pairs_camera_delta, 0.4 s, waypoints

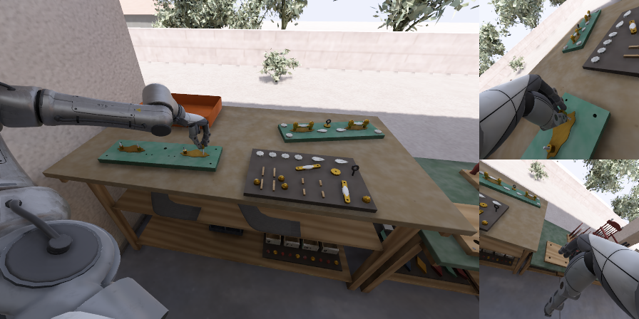R 613 126 208, 0 78 63, 49 -54 68, 104, tips 9 -10 133, 25 112 135, 7 113 135, -11 113 131. L -145 -59 725, 4 77 64, -60 53 -60, 5, tips 17 -40 134, 26 -62 136, 7 -60 136, -11 -46 60. Base. Head 29 39. Camera 484, 0 -78 -63

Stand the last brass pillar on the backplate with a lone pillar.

R: position x=+0 y=+0 z=+0 | L: position x=+0 y=+9 z=+7 grip=-5 thumb thumb_x=-1 thumb_y=-10 thumb_z=-3 index index_x=-1 index_y=+6 index_z=-2 middle middle_x=+0 middle_y=+5 middle_z=-2 ring ring_x=+0 ring_y=+0 ring_z=+0 | head pan=-0.2 tilt=+0.0
